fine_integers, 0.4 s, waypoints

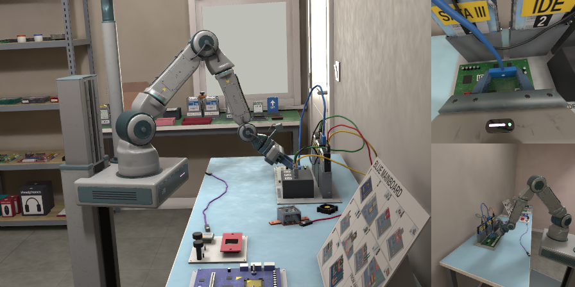R 581 229 41, 77 12 -62, 17 -99 1, 56. Base. Camera 811 -1696 571, -26 94 -22, 97 25 -5
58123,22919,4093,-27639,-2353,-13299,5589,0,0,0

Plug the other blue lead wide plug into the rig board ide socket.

57970,22882,4108,-27626,-2361,-13313,7089,-4,0,0
